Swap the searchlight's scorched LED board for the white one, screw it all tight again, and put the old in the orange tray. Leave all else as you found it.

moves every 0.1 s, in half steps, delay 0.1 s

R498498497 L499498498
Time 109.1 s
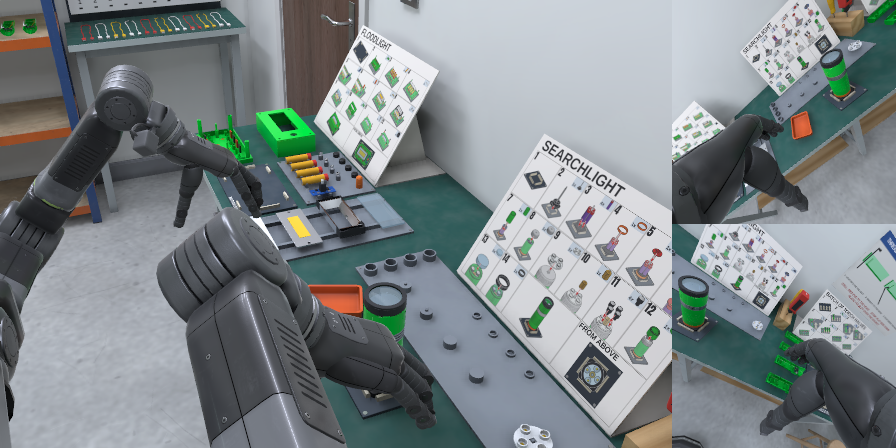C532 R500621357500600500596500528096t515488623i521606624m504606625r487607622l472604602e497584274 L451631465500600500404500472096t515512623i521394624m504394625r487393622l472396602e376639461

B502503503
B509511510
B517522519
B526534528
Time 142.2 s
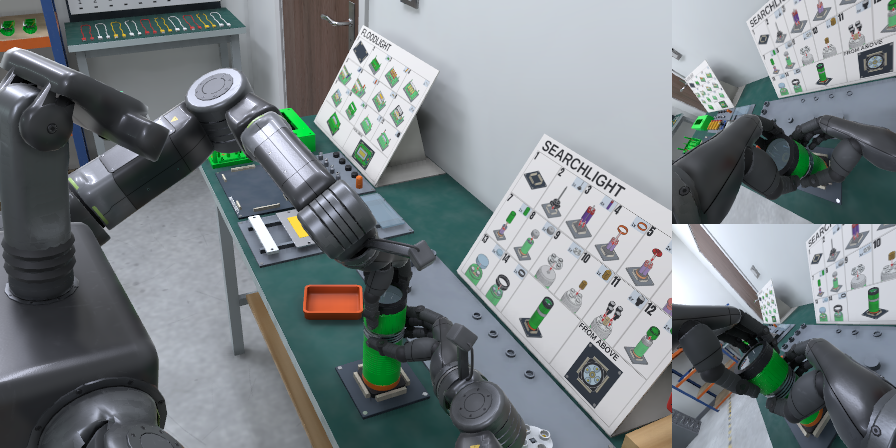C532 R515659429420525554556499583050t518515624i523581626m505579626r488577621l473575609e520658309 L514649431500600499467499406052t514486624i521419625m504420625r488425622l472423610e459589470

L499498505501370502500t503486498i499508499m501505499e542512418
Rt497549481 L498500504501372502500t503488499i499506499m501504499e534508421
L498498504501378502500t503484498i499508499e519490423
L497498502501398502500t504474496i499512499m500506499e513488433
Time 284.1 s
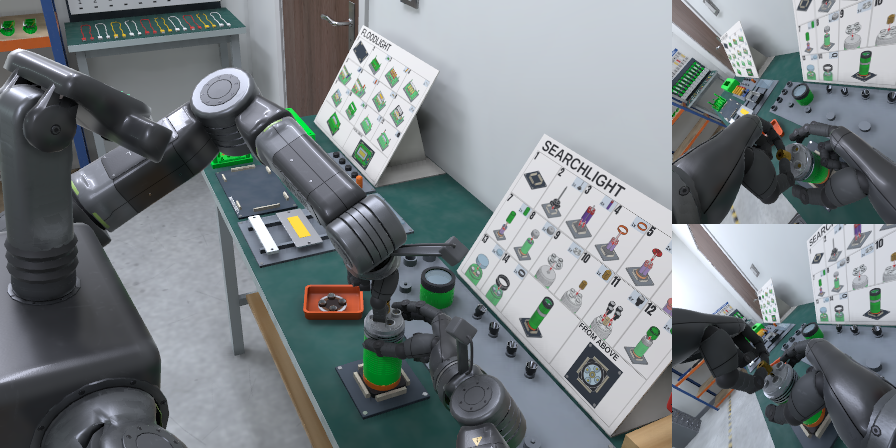C532 R515658430420526554556500583067t515506624i524588625m506588625r490540566l479539559e522653308 L513651431500600500484500401003t517466606i518440608m506455563r489457556l478458551e460590466

hold
hold
hold
L497496502
L496492500e497490495
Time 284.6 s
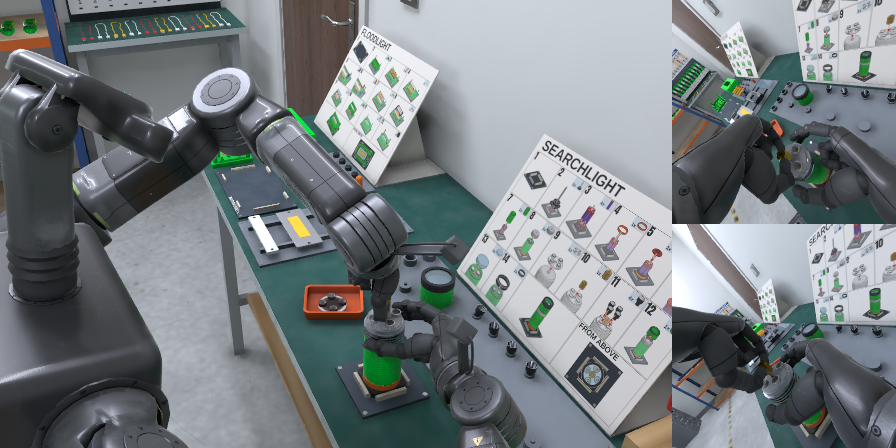C532 R515658430420526554556500583067t515506624i524588625m506588625r490540566l479539559e522653308 L513651431500600500484500401003t517466606i518440608m506455563r489457556l478458551e460590466

L494494501e496486493
L496500500
L496506500t501495498i502508496
L498508501
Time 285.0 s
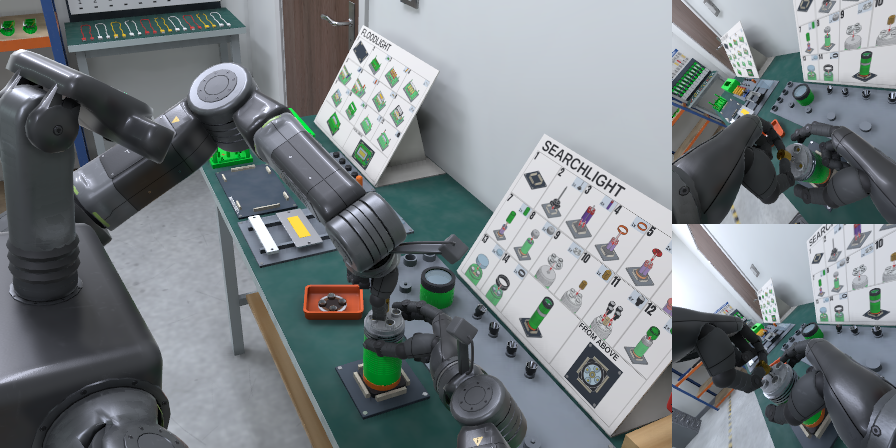C532 R515658430420526554556500583067t515506624i524588625m506588625r490540566l479539559e522653308 L513651432500600500484500401003t517466606i518440608m506455563r489457556l478458551e460588466

L498498501
hold
hold
hold
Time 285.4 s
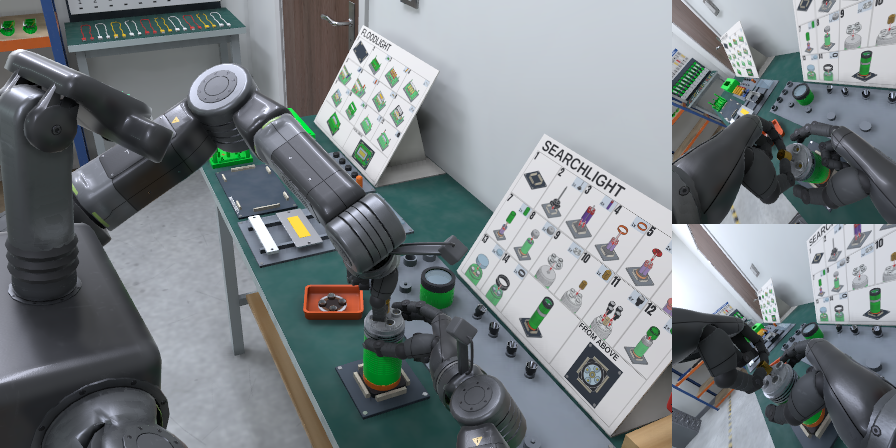C532 R515658430420526554556500583067t515506624i524588625m506588625r490540566l479539559e522653308 L513651432500600500484500401004t517467606i519441608m506455563r489457556l478458551e460588466

hold
hold
hold
L498496501
L502494499e504508500
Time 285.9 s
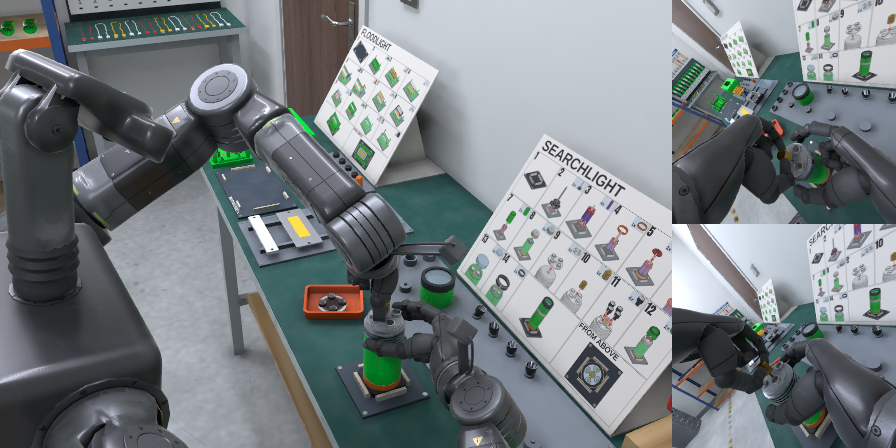C532 R515658430420526554556500583067t515506624i524588625m506588625r490540566l479539559e522653308 L513651432500600500484500401004t517467606i519441608m506455563r489457556l478458551e460588466

L502496499e507514500
L500502500
L498508501
L498506501
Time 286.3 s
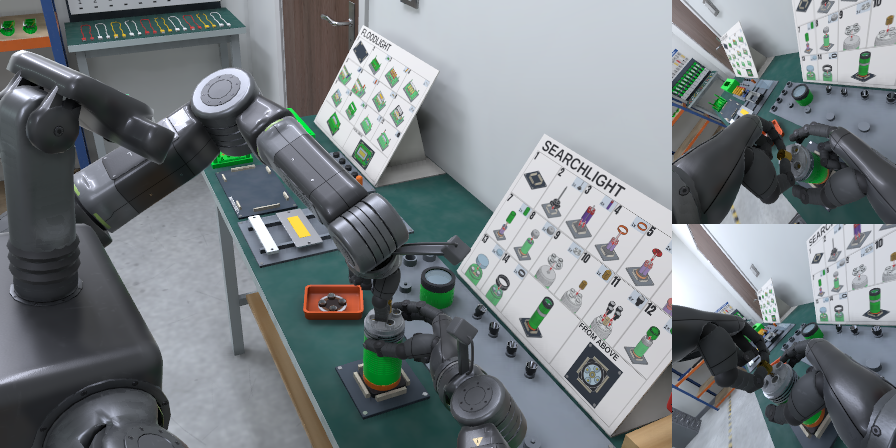C532 R515658430420526554556500583067t515506624i524588625m506588625r490540566l479539559e522654308 L514651431500600500484500401004t517467606i519441608m506455563r489457556l478458551e461590466

L497508499
L498506501e507516503
L497506502e508518502
L498498501e501498497
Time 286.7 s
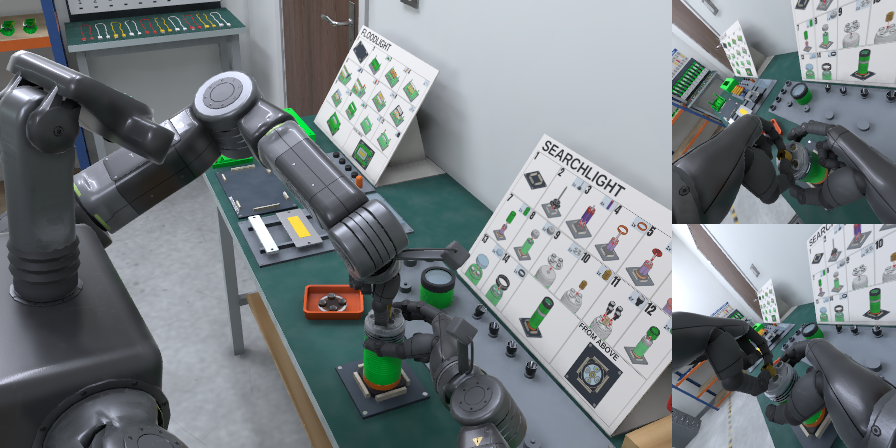C532 R515658430420526554556500583067t515506624i524588625m506588625r490540566l479539559e523654308 L514653431500600500484500401004t517467606i519441608m506455563r489457556l478458551e461592467

hold
L498498501
hold
hold
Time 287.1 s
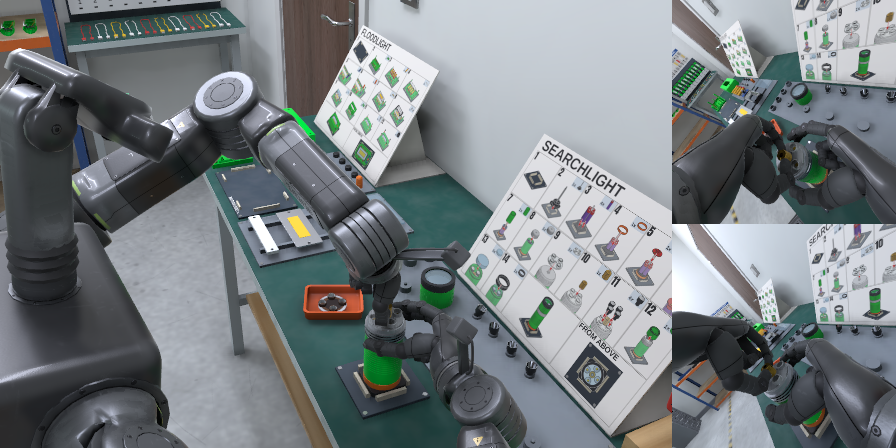C532 R515658430420526554556500583067t515506624i524588625m506588625r490540566l479539559e522653308 L514653431500600500484500401004t517467606i519441608m506455563r489457556l478458551e461591466

hold
Rt500504500i500498500m500498500
Rt500510500i500492500m500492500 L497498502
Rt500514500i500488500m500488500
Rt500512500i500488500m500488500
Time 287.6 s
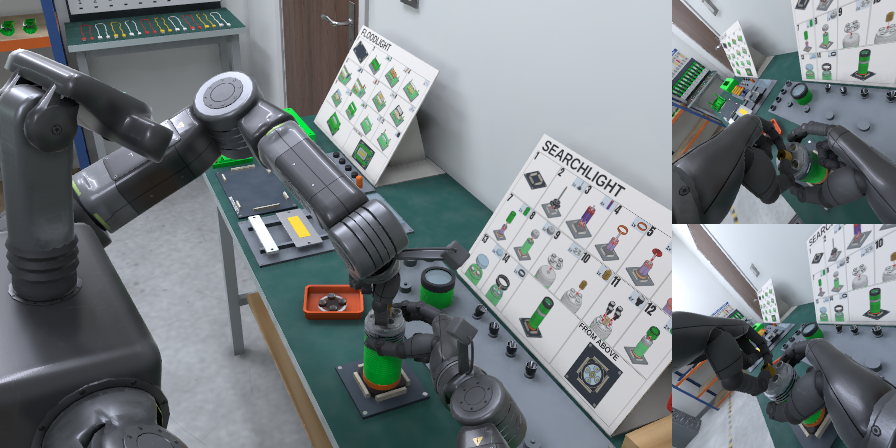C532 R515658430420526554556500583055t515513624i524583626m506583626r490540566l479539559e522653308 L514653431500600500484500401004t517467606i519441608m506455563r489457556l478458551e461591466

Rt500505500i499497500m500497499
Rt502525496i498489499m500489497r500500498l500500499
Rt504544486i498480496m500480493r500500497l500500497 Lt501494496i500506496
Rt505550481i498475494m500476492
Rt505550481i498472494m500474492r500500497
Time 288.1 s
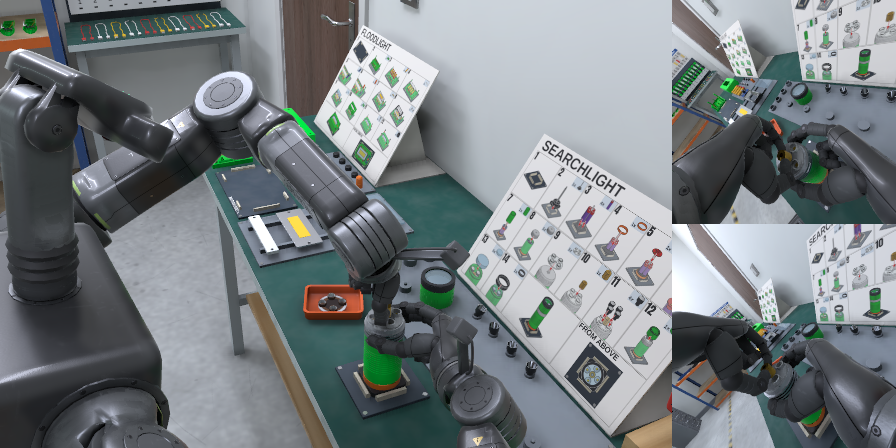C532 R515658430420526554555500583051t515515624i524582626m506581625r490540564l479540557e522653308 L514653431500600500484500401004t517467606i518441608m506455563r489457556l478458551e461591466

Rr500500497l501501498
Rl501501498
Rt504549480r500500497l501501498
Rl500500498 L498498501500504500500
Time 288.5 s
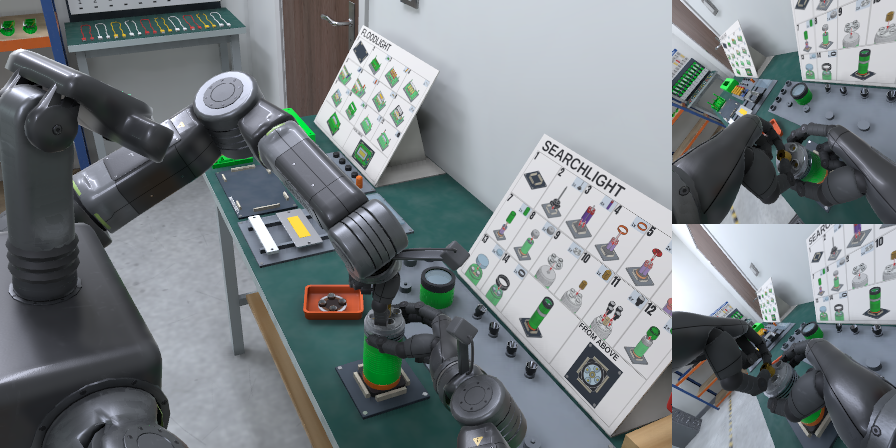C532 R515658430419526553555501583051t516516625i525582625m506581625r490540560l479540554e522653308 L514653431500600500484500401004t517467606i518441607m506455563r489457556l478458551e461591466

Rr500501497l500500498 L497498502500540500500e477474516
L496498500500584500500
R498498501l500501498 L495498503500612500500
R498502501r499501498 L497498502497622499500
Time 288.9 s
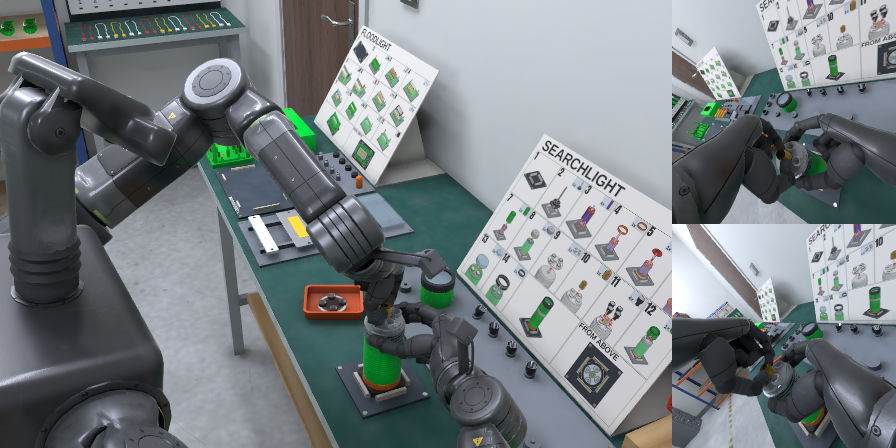C532 R515658430419526553555501583050t516516625i525582625m506581625r491541558l479541552e523654308 L514653431499600500440500420004t518467606i518440607m506455563r489457556l478458551e454588475

R500504500 L498498501497620499500
R502508499 L497498499500618500500e438540591
R502510499i496472494r500502499 L499498498500614500500
R502510499 L499498498499608498500e453546561
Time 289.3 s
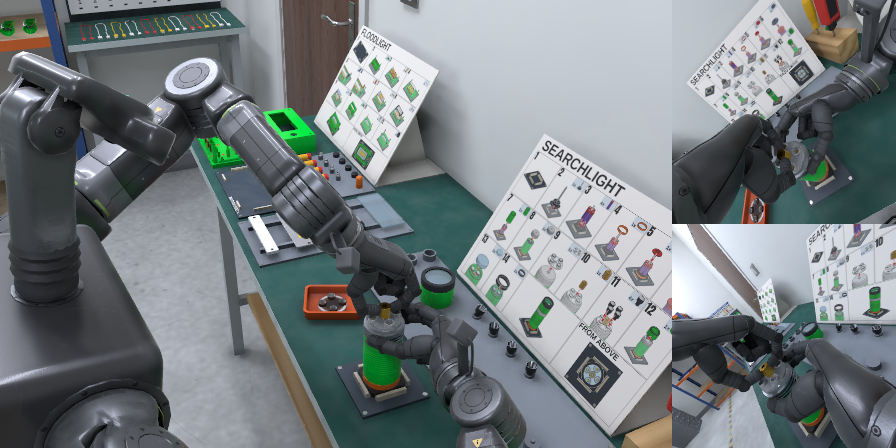C532 R515659430420525554555500583050t517515625i526581625m507580625r490542556l478541551e522655308 L514653432499600501401499488003t518466605i518440607m506455563r489457556l478458551e443595492

R502510499 L499498498497602499500
L497498499497596499500
L499498498497594499500
L498498497500594500500e518588510
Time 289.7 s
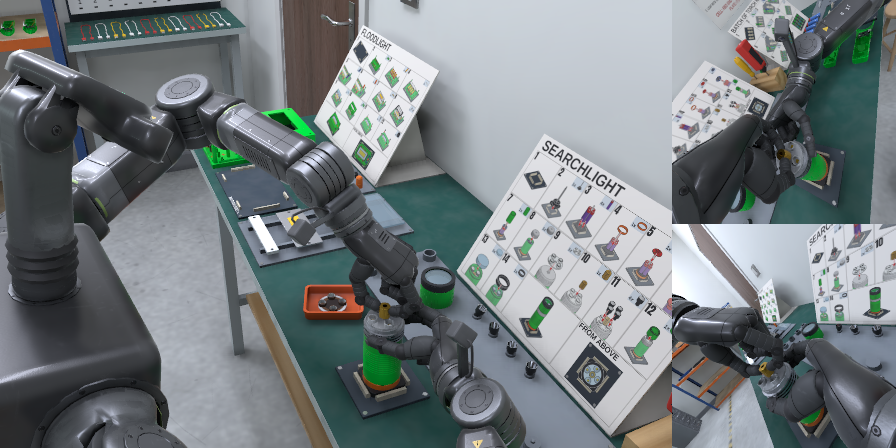C532 R515659430420525554555499583050t518515625i525582625m507580625r490543556l478541551e522655308 L514653431500600501416500554003t518466605i518439607m506455563r489457556l478458551e439606500

R502510499 L498498497500598500500e540610492
L496498498498604501500
L496498498498612501500
L495498496500606500500
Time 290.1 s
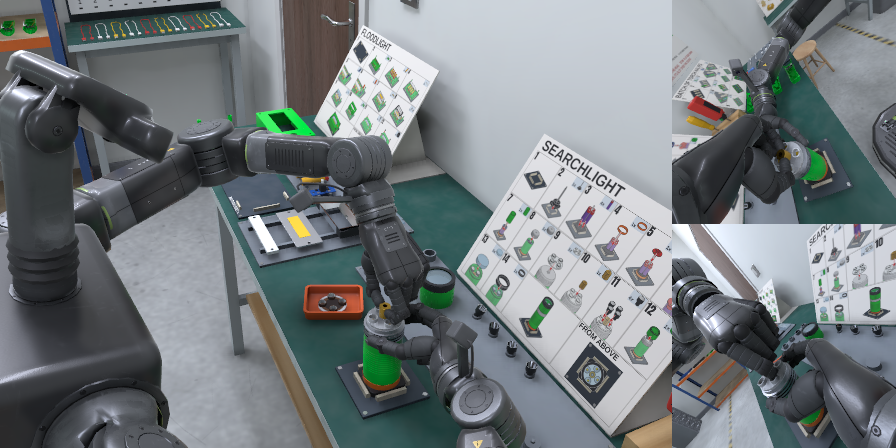C532 R515659430420525554555499583050t518515625i525582625m507580625r490543556l478541551e522655308 L514653431500600500471500596003t518466605i518439607m506455563r489457556l478458551e448622496

Rt500550480m499476492 L495498496500588500500
L496498498501556502500t501498499i501504498
L495498499501526502500t500499500i500499500
Lt500501500
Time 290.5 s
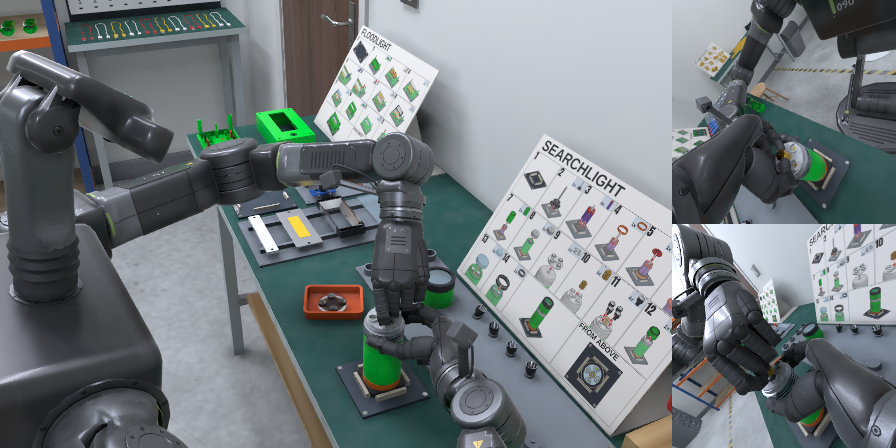C532 R515659430420525554555499583050t518515625i525581625m507580625r490543556l478541551e522655308 L514653431500600500514500599004t518466605i518440607m506455563r489457556l478458551e455624489

Lt500502499i500498500
Lt500503500i499497500
L500498500t500503500i499497500
L500498500500500500500t500502500
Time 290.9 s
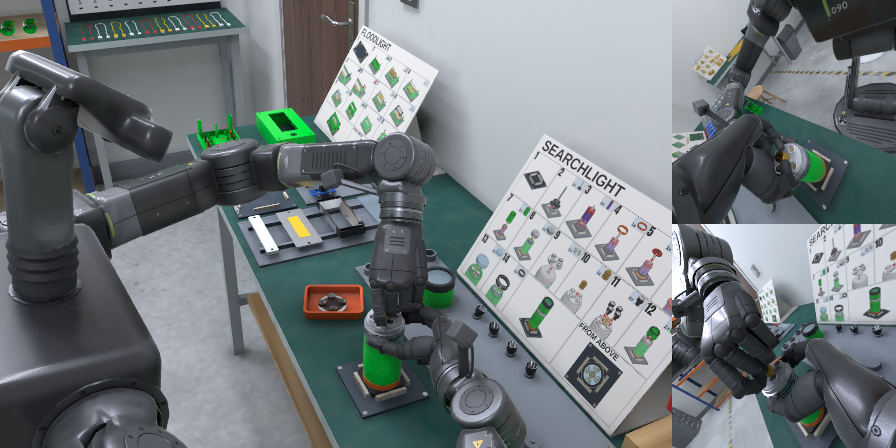C532 R515659430420525554555499583050t518515625i525582625m507580625r490543556l478541551e522655308 L514653431500600500515500599008t517469605i518437607m506455563r489457556l478458551e456624488

Lm500501502r500501502l500501501
Lt500501500i500499500m500501506r500502504l500501504
Lt500501501r501503505l500501503
Rt499550480 L498498501500474500500m500500506r500501506l501501505
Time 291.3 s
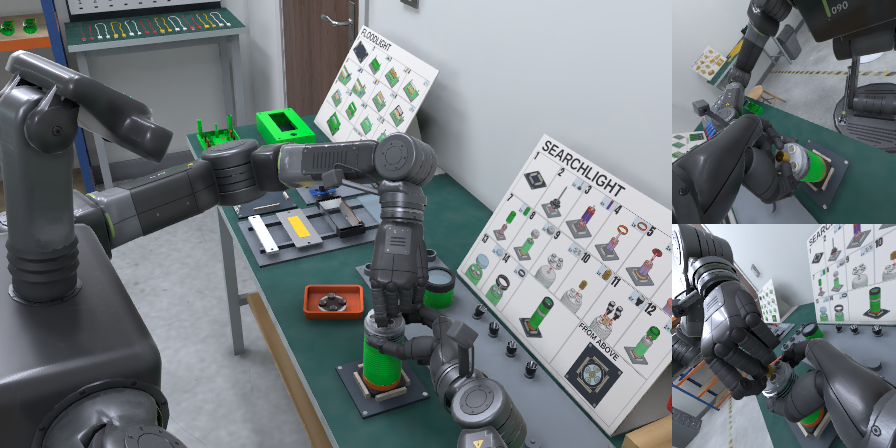C532 R515659430419525554555499583050t518515625i525582625m507580625r490543556l478541551e522655308 L514653431500600500515500599010t518471606i518435608m506456567r490459559l478459554e456624488

L499498503500430500500m500500506r500500504e455492546
L499498505500398500500m500500505r500500504l500500503
L498496504499392498500l500500502e436468556
L497496502499394498500r500500502e443452544
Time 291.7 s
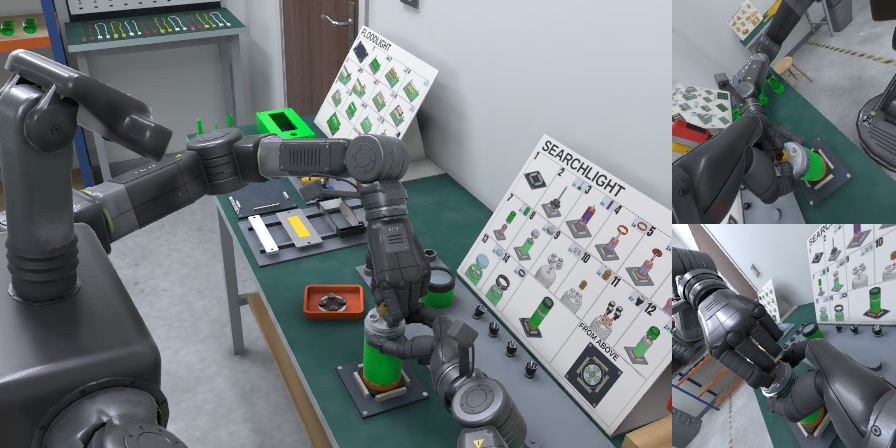C532 R515659430420525554555500583050t518515625i525582625m506580625r490543556l478541551e522654308 L514653431499600501466499594011t518471606i518435608m506457573r490460564l478460557e449623495

L498496501499398498500m500500501
L498498501499402498500r500500501l501500501
L497498499499404498500e489432493
L496498500499404498500
